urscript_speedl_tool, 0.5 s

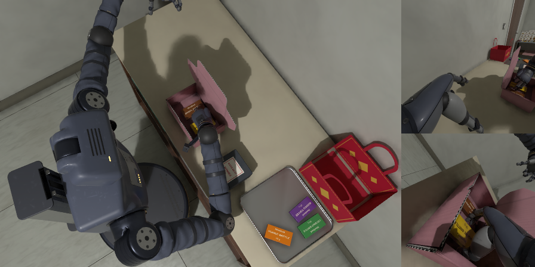R 19 1252 472, 29 93 21, -53 -2 85, 64, tips 15 7 124, 24 86 126, 6 86 125, -10 41 60, -22 40 55. L -142 1024 871, 17 81 -57, -98 18 -4, 96, tips 15 12 123, 23 -106 124, 6 -106 125, -10 -40 66, -21 -39 59. Base. Camera 2054, 0 95 32, 100 0 0

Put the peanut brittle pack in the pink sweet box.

speedl(in_tool([-0.029, -0.001, -0.098, 0.01, 0.00, 0.02]), a=5) # right
rq_move(84) # right
set_thumb([0.000, 0.000, 0.000]) # right
set_index([0.000, 0.000, 0.000]) # right
set_middle([0.000, 0.000, 0.000]) # right
set_ring([0.000, 0.001, 0.005]) # right
set_little([-0.002, 0.002, 0.000]) # right
speedl(in_tool([0.000, 0.000, 0.000, 0.00, 0.00, 0.00]), a=5) # left
rq_move(0) # left
set_thumb([0.000, 0.000, 0.000]) # left
set_index([0.000, 0.000, 0.000]) # left
set_middle([0.000, 0.000, 0.000]) # left
set_ring([0.000, 0.000, 0.000]) # left
set_little([0.000, 0.000, 0.000]) # left
set_base([0.000, 0.000, 0.000])
